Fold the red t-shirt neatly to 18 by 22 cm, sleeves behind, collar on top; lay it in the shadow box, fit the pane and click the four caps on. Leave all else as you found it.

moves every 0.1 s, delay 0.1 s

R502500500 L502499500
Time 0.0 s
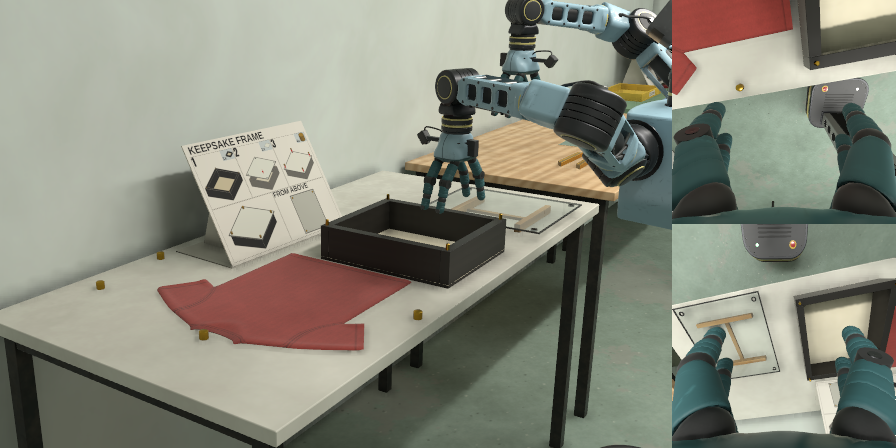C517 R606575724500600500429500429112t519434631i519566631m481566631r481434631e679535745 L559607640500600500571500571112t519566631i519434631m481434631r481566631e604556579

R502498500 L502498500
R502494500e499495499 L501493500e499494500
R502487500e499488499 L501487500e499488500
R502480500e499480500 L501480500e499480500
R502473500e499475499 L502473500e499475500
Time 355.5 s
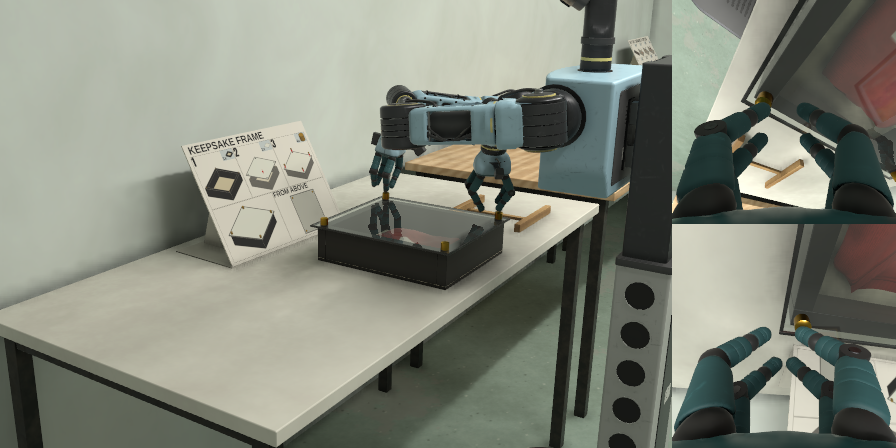C517 R531631765481598508458499409023t519480631i519519631m481510631r481490631e617585768 L591631718501598520400501499024t519520631i519479631m481474631r481526631e534574655

Ri500510503 Li500500503
L499508500
Li500498502
Ri500509503 L499509500i500497502
Li500496501
Li500495501
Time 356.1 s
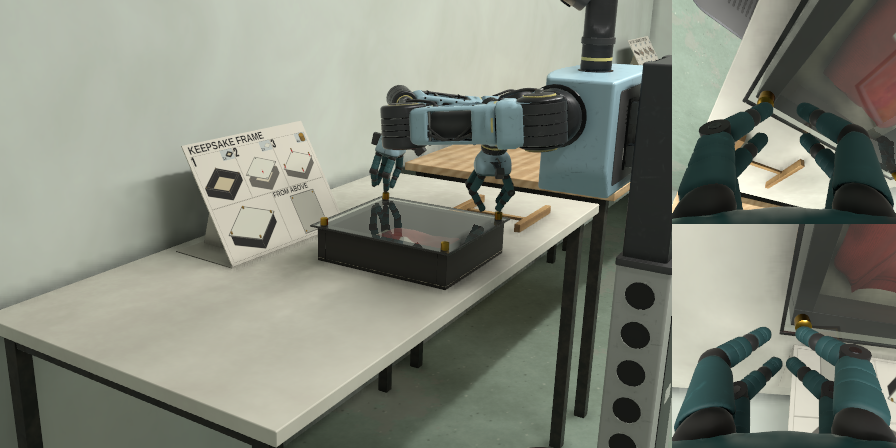C517 R531631765481598508458499409023t519480631i519519631m481510631r481490631e617585768 L591631718501598520400501499022t519520631i519482631m481474631r481526631e535574655

Ri500508503 Li500493501
Li500492502
Li500493503
Ri500508503 L499507500i500497503
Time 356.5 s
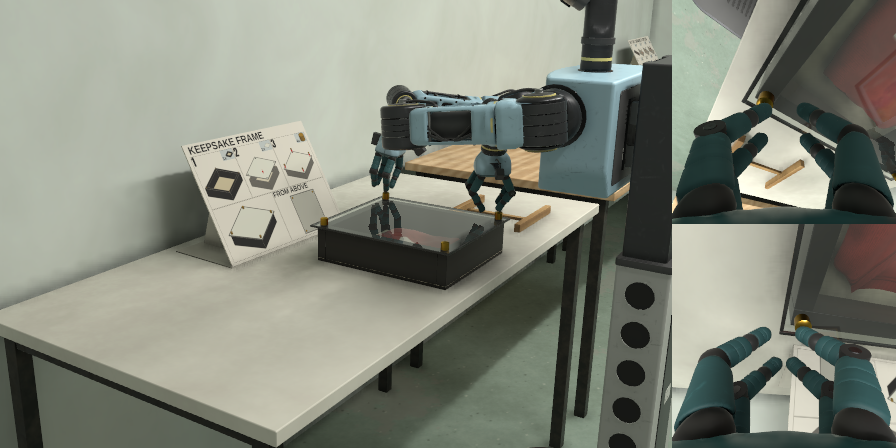C517 R531631765481598508458499409023t519480631i519519631m481510631r481490631e616585768 L591631718501598520400501499022t519520631i519482630m481474631r481526631e535574655

Li500500503
Li500502502
R501507500 L499506500i500504502
R500501500 L498501500501500502500i500504502
R500495499502500499500 L499495500501500503500i500504502
R498493494 L503493500i500503502
R496493489 L509493499i500502501
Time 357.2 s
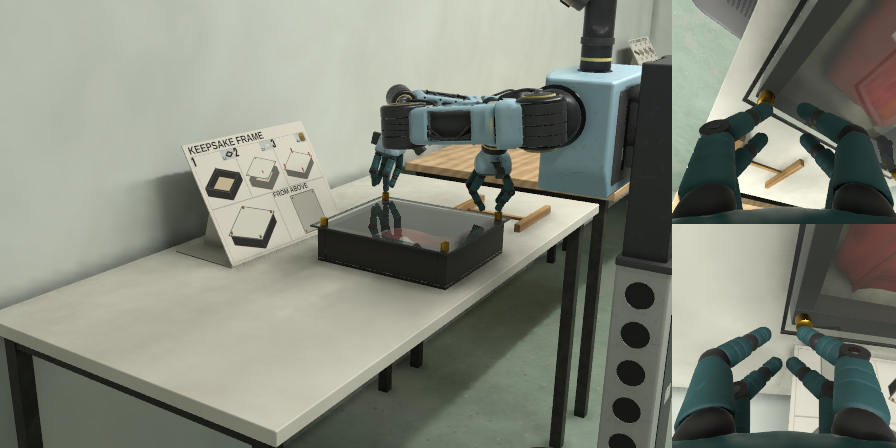C517 R530630765482598509458500409027t519480631i519524633m481510631r481490631e616585768 L591630718500598520400500499020t519520631i519484632m481474631r481526631e535573656

R495495485i500501500 L514496498i500498500
R496499484i500496498 L516500498i500497499
R497502488i500494498 L512502499i500497499
L507502500
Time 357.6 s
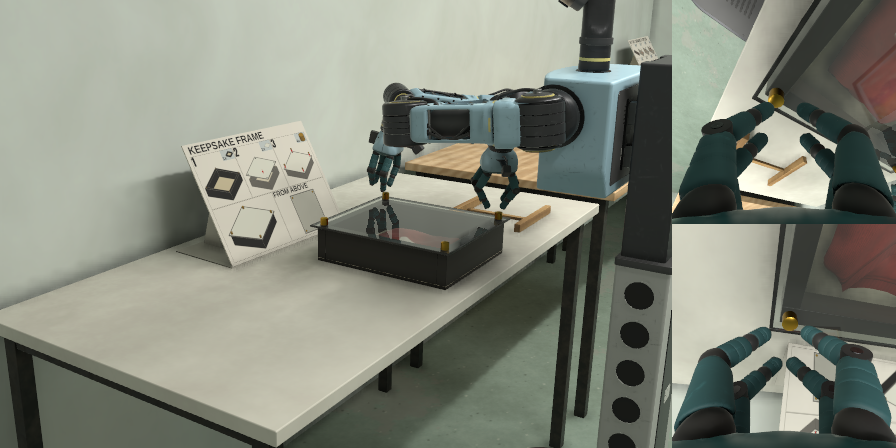C517 R529629761482598510458501409026t519480631i519523632m481510631r481490631e614584766 L595629718498598521400499499022t519520631i519482632m481474631r481526631e537573659

Ri500497499
R500500498
hold
hold
R501504498500499501500 L502505498500500499500
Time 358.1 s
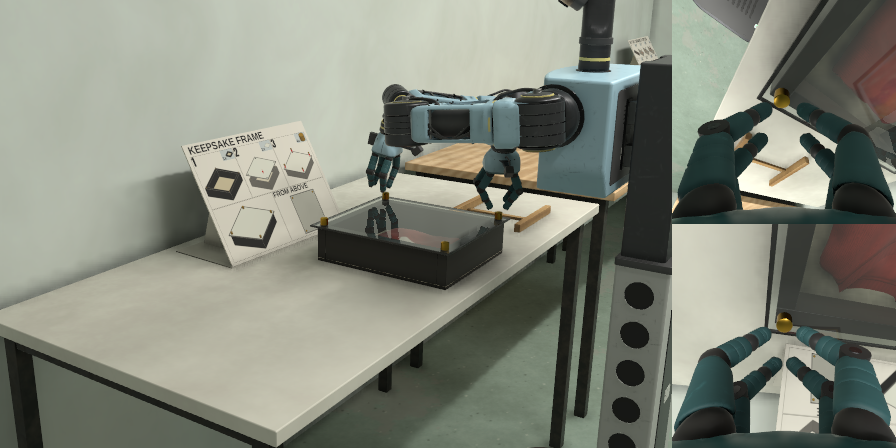C517 R529629760482598510458501409024t519480631i519520631m481510631r481490631e614585766 L596630718499598521400499499023t519520631i519481631m481474631r481526631e537573660

R501509498 L502509498
R501512498 L502512498
R501511499 L502511499501500499500
R501508499 L501508499
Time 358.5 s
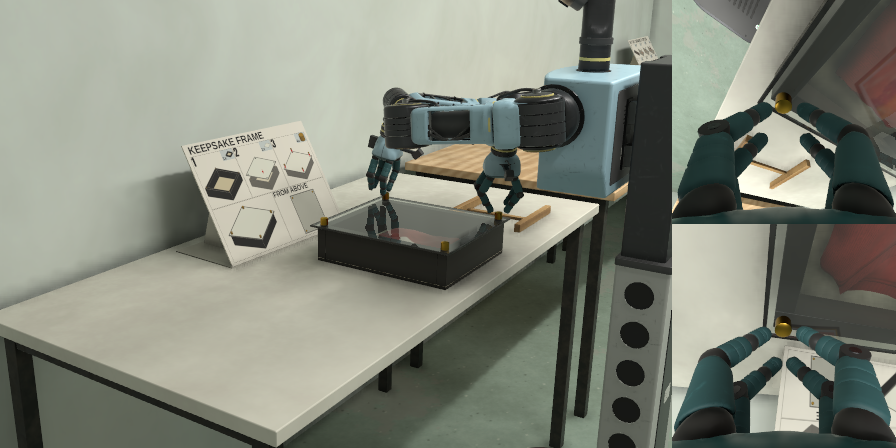C517 R529632760481598509459501409024t519480631i519520631m481510631r481490631e614586766 L596633718500598521400500499023t519520631i519481631m481474631r481526631e537575659

R501506499 L501506499
R501503499
hold
hold
